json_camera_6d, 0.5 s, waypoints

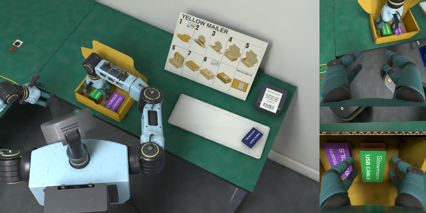R -285 -69 1952, -3 51 86, -88 -42 22, 80, tips 18 -48 131, 19 47 131, -19 46 131, -19 -46 131. L -476 -54 1759, 39 -1 92, 76 57 -31, 50, tips 19 33 131, 19 -33 131, -19 -33 131, -19 33 131. Base. Camera 1692, 4 -51 -86
{"right": {"position": [-0.285, -0.069, 1.952], "rotation": [-0.473, 0.750, -0.462, -0.880, -0.421, 0.218], "gripper": 0.080, "thumb": [0.018, -0.048, 0.131], "index": [0.019, 0.047, 0.131], "middle": [-0.019, 0.046, 0.131], "ring": [-0.019, -0.046, 0.131]}, "left": {"position": [-0.476, -0.054, 1.759], "rotation": [0.521, -0.822, -0.230, 0.761, 0.570, -0.310], "gripper": 0.050, "thumb": [0.019, 0.033, 0.131], "index": [0.019, -0.033, 0.131], "middle": [-0.019, -0.033, 0.131], "ring": [-0.019, 0.033, 0.131]}, "base": [0.000, 0.000, 0.000]}

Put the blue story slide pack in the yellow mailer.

{"right": {"position": [-0.283, -0.080, 1.913], "rotation": [-0.474, 0.749, -0.463, -0.880, -0.422, 0.217], "gripper": 0.083, "thumb": [0.018, -0.050, 0.131], "index": [0.019, 0.049, 0.131], "middle": [-0.019, 0.050, 0.131], "ring": [-0.019, -0.050, 0.131]}, "left": {"position": [-0.475, -0.054, 1.759], "rotation": [0.522, -0.821, -0.229, 0.761, 0.570, -0.309], "gripper": 0.050, "thumb": [0.019, 0.033, 0.131], "index": [0.019, -0.034, 0.131], "middle": [-0.019, -0.033, 0.131], "ring": [-0.019, 0.033, 0.131]}, "base": [0.000, 0.000, 0.000]}
